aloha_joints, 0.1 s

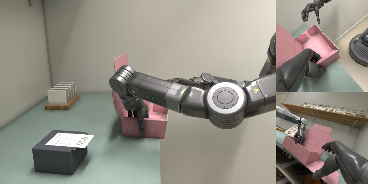R joints 0 41 -1 113 100 -26 -44, 485 -221 869, 54 57 -62, 60 26 75, 92, tips 15 -6 124, 21 100 126, 4 100 126, -13 101 122, -27 97 106. L joints 73 7 -45 44 75 -94 -65, 577 61 825, -13 13 -98, 10 99 12, 3, tips 16 -40 123, 20 -59 125, 3 -58 124, -12 -57 122, -28 -57 109. Torso joints 233. Base. Camera 472 853 1200, 15 -95 -28, -99 -15 -1
[1.272, 0.121, -0.789, 0.767, 1.312, -1.649, -1.130, 0.03, 0.016, -0.040, 0.123, 0.020, -0.059, 0.125, 0.003, -0.058, 0.124, -0.012, -0.057, 0.122, -0.028, -0.057, 0.109, 0.003, 0.719, -0.010, 1.980, 1.741, -0.452, -0.768, 0.95, 0.015, -0.006, 0.124, 0.021, 0.100, 0.126, 0.004, 0.100, 0.126, -0.013, 0.101, 0.122, -0.027, 0.097, 0.106, 0.233, 0.000, 0.000, 0.000]

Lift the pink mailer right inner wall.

[1.273, 0.120, -0.791, 0.764, 1.309, -1.648, -1.130, 0.01, 0.019, -0.070, 0.106, 0.020, -0.039, 0.116, 0.004, -0.049, 0.120, -0.012, -0.053, 0.120, -0.028, -0.057, 0.109, -0.209, 0.710, 0.058, 2.083, 1.603, -0.304, -0.772, 0.95, 0.015, -0.006, 0.124, 0.021, 0.100, 0.126, 0.004, 0.100, 0.126, -0.013, 0.101, 0.122, -0.028, 0.099, 0.105, 0.233, 0.000, 0.000, 0.000]
